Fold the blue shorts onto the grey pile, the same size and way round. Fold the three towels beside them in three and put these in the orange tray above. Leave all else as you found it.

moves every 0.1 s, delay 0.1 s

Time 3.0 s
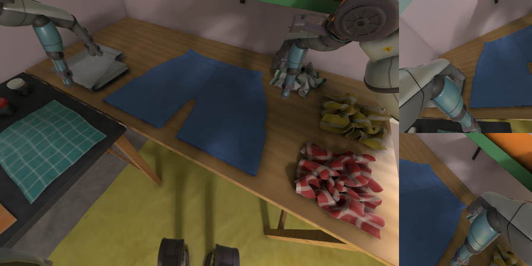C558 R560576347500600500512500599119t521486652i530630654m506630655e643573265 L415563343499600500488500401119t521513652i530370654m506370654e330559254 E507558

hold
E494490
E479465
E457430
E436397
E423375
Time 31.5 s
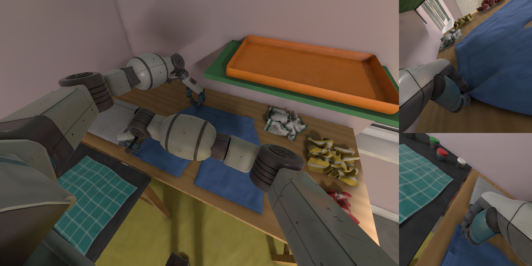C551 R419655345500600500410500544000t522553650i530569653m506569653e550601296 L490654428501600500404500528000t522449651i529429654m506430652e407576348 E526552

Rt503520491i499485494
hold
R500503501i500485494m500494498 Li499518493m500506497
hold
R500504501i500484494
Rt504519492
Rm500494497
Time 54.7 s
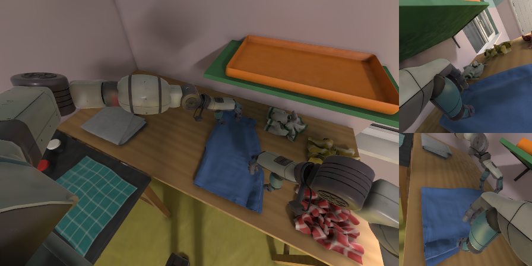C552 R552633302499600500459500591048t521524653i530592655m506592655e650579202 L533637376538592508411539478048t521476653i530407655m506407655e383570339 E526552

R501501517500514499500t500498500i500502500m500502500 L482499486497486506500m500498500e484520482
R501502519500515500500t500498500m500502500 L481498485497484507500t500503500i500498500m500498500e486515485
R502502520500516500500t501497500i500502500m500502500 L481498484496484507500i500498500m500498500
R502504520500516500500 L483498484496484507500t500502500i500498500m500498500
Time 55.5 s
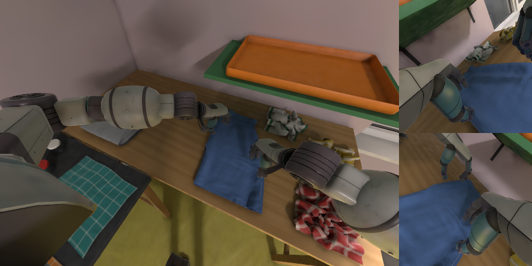C552 R553635317499600499500501600058t521519653i530597655m506598655e643591216 L519636364517598511423519439058t521481653i530403655m506403655e374581329 E526552

R502504518500516499500 L488501485495484506500
R502506516500516500500 L489504485495484506500
R501507516500516500500 L490507486495484505500
R502508515500515499500 L492508486494485505500
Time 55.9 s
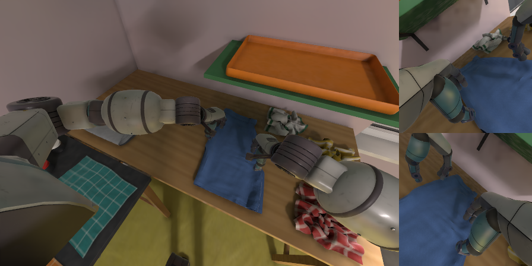C552 R554637324499600500522500597061t521517653i530599655m506599655e638596224 L513636358507599507438510422062t522483653i530401655m506401655e376584329 E526552

R501508514500514499500 L493510488495486504500
R502507511500512499500 L495509490496489504500e511507504
R501506508500509499500 L496508492497491503500
R501504505500506499500e495502508 L498503495497494502500
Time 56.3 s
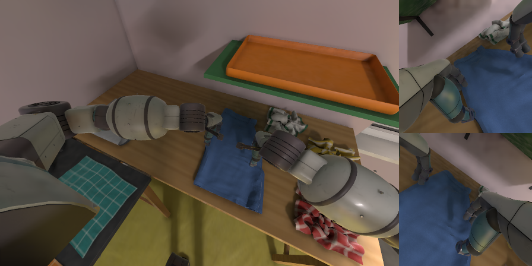C552 R555640329500600500540500592061t521517653i530599655m506599655e633602230 L510640353502600502453502412062t522483653i530401655m506401655e380588329 E526552

hold
hold
R500500500 L500501499
hold
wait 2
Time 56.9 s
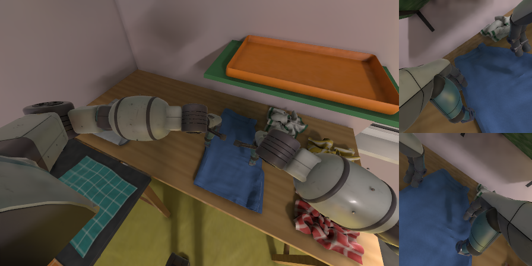C552 R555641330500600500543500590061t521517653i530599655m506599655e631602232 L510641352501600500456500410062t522483653i530401655m506401655e381589330 E526552

R500503500 L500503500
R501506500 L501506500
R501511500 L501510500
R502512500 L501512500501500501500
R501514500 L501514499
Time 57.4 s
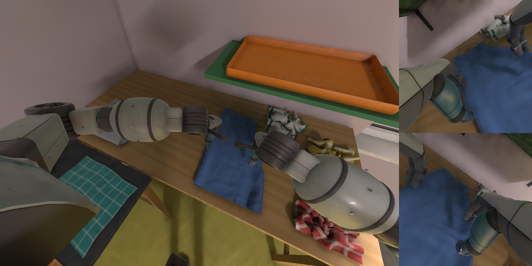C552 R555643330500600500543500590061t521517653i530599655m506599655e631603232 L510643352501600499456500410062t522483653i530401655m506401655e382590329 E526552

R501514499 L502514499
R500512499 L501511499
R501508500501501500500 L501508500
R500504500 L501504500
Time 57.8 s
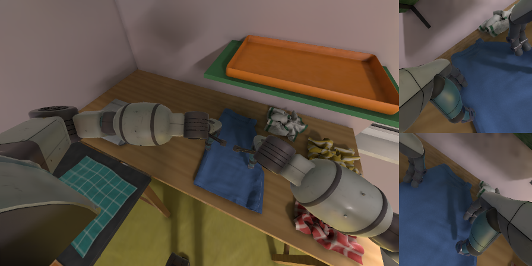C552 R555648330500600500543500590061t521517653i530599655m506599655e630605229 L510648351500600500456500410062t522483653i530401655m506401655e382592328 E526552

R500502500
L500500500
hold
hold
R500503500 L500502500
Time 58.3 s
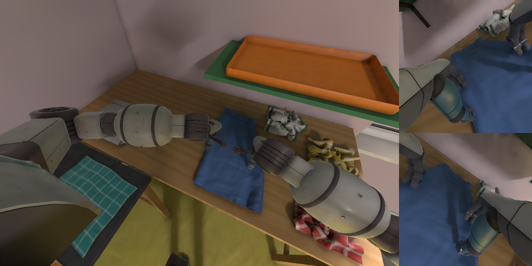C552 R556649330500600500544500590061t521517653i530599655m506599655e630606229 L510649352500600500456500410062t522483653i530401655m506401655e382593328 E526552

R500507500 L500507500
R500511500 L500511500
R500512500 L500513500
R500511500 L499511500
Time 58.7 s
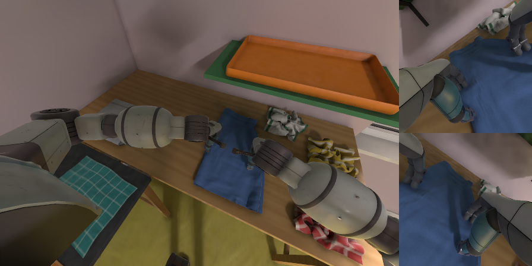C552 R556652330500600500544500590061t521517653i530599655m506599655e630607228 L511652352500600500456500410061t522483653i530401655m506401654e383594328 E526552

R500507500
R500505500
Lt499500500
L500504501
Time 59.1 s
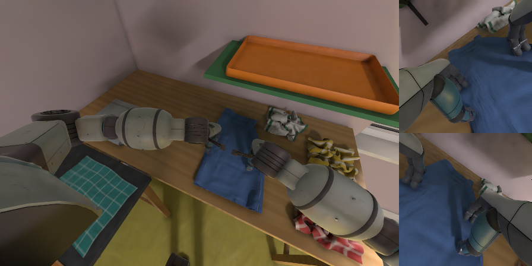C551 R556654330500600501544499590061t521517653i530599655m506599655e629608228 L511654352500600501456501410061t522483653i530401655m506401654e383595327 E526552

hold
R500504500
L499504500
hold
Ri499500499
hold
Rm500500499
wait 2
Rt500503500i500498501m500497501 Lt500498500i500503500m500502500
Rt501509499i500495500m500498500 Lt500492500i500505500
Rt501520497i500488499m500495499 L499505501t501483498i500510499m500505499
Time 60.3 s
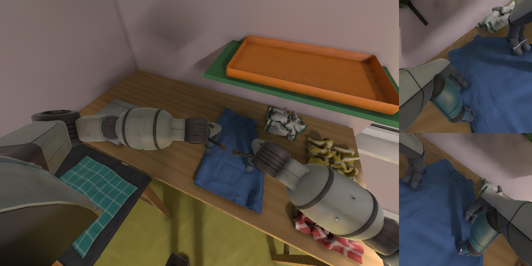C551 R556654330500600500544500590060t521517653i529598654m506598654e629608228 L511653352500600501456501410060t522482653i530402655m506402654e383595327 E526552

Rt502527496i500483498m500492499 Lt501477497i500514498m500508499
Rt502524495i500483497m500491499 L500504501t502476495i500516497m500510498
Rt501513497i500488498m500492499 Lt501486497i500512498m500508499
R500503500t500501501i500496500m500495500 Lt500498500i500505500m500505500
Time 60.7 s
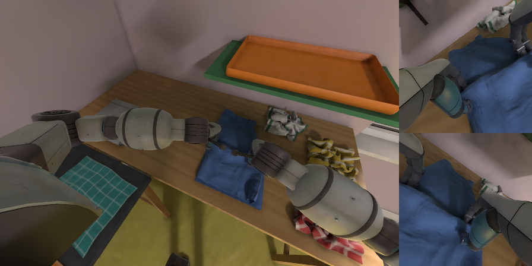C552 R556654330500600501544499590021t523544649i529581652m506589653e629608228 L511654352500600501456501410024t523458650i530416653m506411652e383595327 E526552

R500503499t499494503i500501501m500497501 L499503499t499505502i500501501m500502501
Rt499493503i500502502 L499504499t499507502i500499501
R500504499t499494502m500498501 Lt499506502m500502501
Rt499495502 L499505500t499505502i500499501
